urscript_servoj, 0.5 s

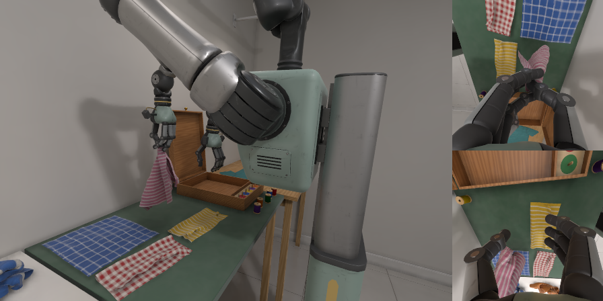R joints 126 42 -117 135 -70 12 -1, 410 -182 211, 9 0 -100, -100 -2 -9, 60, tips 0 -39 145, 23 38 146, 0 38 147, -23 37 146. L joints 131 12 -112 101 -69 37 -1, 483 21 307, -1 0 -100, 100 2 -1, 0, tips 0 7 139, 23 16 138, 0 -5 148, -23 15 138. Torso joints 733. Base. Camera -90 622 437, 45 -88 -16, -88 -47 5
servoj([2.1949, 0.7289, -2.0354, 2.3599, -1.2263, 0.2023, -0.0135]) # right
rq_move(135) # right
set_thumb([0.000, -0.039, 0.145]) # right
set_index([0.023, 0.038, 0.146]) # right
set_middle([0.000, 0.038, 0.147]) # right
set_ring([-0.023, 0.037, 0.146]) # right
servoj([2.2783, 0.2109, -1.9579, 1.7625, -1.2126, 0.6402, -0.0164]) # left
rq_move(255) # left
set_thumb([0.000, 0.007, 0.139]) # left
set_index([0.023, 0.016, 0.138]) # left
set_middle([0.000, -0.005, 0.148]) # left
set_ring([-0.023, 0.015, 0.138]) # left
set_torso([0.733])
set_base([0.000, 0.000, 0.0000])

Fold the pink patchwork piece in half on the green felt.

servoj([2.1932, 0.7285, -2.0353, 2.3626, -1.2257, 0.2002, -0.0107]) # right
rq_move(134) # right
set_index([0.023, 0.037, 0.146]) # right
set_middle([0.000, 0.037, 0.147]) # right
set_ring([-0.023, 0.038, 0.146]) # right
servoj([2.2776, 0.2120, -1.9573, 1.7637, -1.2127, 0.6386, -0.0156]) # left
set_thumb([0.000, -0.009, 0.129]) # left
set_middle([0.000, 0.018, 0.136]) # left
set_ring([-0.023, 0.016, 0.138]) # left
